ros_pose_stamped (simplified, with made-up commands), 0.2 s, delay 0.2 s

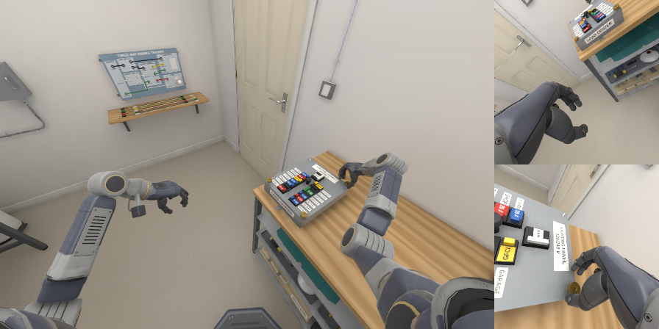R 606 -493 85, 0 0 -100, 100 -1 0, 41, tips 12 15 125, 24 72 125, 7 72 125, -10 41 65, -21 39 59. L 469 240 138, 0 0 -100, -62 78 0, 35, tips 15 -22 125, 24 -72 125, 6 -72 125, -10 -41 65, -21 -39 59. Base. Head -3 43. Camera 115 -5 672, 73 -4 -68, -5 -100 0
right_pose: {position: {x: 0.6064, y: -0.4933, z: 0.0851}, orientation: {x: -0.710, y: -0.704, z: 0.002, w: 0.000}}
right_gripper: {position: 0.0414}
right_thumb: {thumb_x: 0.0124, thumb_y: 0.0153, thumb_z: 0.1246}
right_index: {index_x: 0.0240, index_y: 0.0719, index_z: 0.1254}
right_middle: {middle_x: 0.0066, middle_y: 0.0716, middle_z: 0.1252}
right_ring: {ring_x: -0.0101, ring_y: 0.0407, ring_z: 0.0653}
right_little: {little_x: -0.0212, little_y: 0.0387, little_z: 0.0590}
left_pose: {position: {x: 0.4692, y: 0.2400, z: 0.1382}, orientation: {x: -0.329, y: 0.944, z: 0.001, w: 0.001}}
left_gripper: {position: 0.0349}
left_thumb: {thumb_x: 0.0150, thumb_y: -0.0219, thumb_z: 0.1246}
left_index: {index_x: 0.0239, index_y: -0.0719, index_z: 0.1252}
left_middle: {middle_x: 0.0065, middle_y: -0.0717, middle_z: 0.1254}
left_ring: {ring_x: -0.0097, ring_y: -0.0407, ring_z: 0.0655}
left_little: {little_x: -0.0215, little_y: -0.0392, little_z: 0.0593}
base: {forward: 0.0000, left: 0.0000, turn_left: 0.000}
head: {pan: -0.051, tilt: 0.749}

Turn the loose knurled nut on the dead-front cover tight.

right_pose: {position: {x: 0.6265, y: -0.4920, z: 0.0852}, orientation: {x: -0.710, y: -0.705, z: 0.000, w: -0.001}}
right_gripper: {position: 0.0303}
right_thumb: {thumb_x: 0.0168, thumb_y: 0.0271, thumb_z: 0.1236}
right_index: {index_x: 0.0239, index_y: 0.0719, index_z: 0.1253}
right_middle: {middle_x: 0.0067, middle_y: 0.0724, middle_z: 0.1252}
right_ring: {ring_x: -0.0101, ring_y: 0.0407, ring_z: 0.0654}
right_little: {little_x: -0.0211, little_y: 0.0387, little_z: 0.0593}
left_pose: {position: {x: 0.4700, y: 0.2407, z: 0.1376}, orientation: {x: -0.329, y: 0.944, z: 0.000, w: 0.001}}
left_thumb: {thumb_x: 0.0152, thumb_y: -0.0212, thumb_z: 0.1246}
left_index: {index_x: 0.0239, index_y: -0.0724, index_z: 0.1252}
left_middle: {middle_x: 0.0058, middle_y: -0.0721, middle_z: 0.1256}
left_ring: {ring_x: -0.0098, ring_y: -0.0408, ring_z: 0.0652}
left_little: {little_x: -0.0209, little_y: -0.0392, little_z: 0.0589}
base: {forward: 0.0000, left: 0.0001, turn_left: 0.001}
